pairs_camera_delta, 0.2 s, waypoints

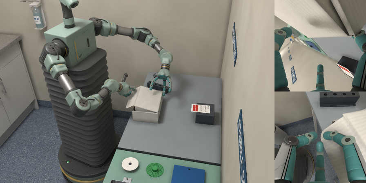R -43 -11 1917, 49 10 87, 55 73 -40, 17, tips 0 -16 147, 14 8 146, -15 8 147. L 161 -4 1848, -18 95 -26, 28 30 91, 128, tips 0 72 147, 62 -36 147, -62 -36 147. Base. Camera 1191, -4 -81 -58

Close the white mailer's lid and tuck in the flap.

R: position x=+6 y=+1 z=+0 rotation rx=-1.8 ry=+0.6 rz=-4.1 grip=-1 index index_x=+2 index_y=+3 index_z=+1 middle middle_x=+5 middle_y=+1 middle_z=-2 | L: position x=-1 y=+0 z=+0 rotation rx=+0.1 ry=-0.3 rz=+0.1 grip=-1 thumb thumb_x=+0 thumb_y=+0 thumb_z=+0 index index_x=+0 index_y=+0 index_z=+1 middle middle_x=+0 middle_y=+0 middle_z=+0 | base forward=+0 left=+0 turn_left=+0.0
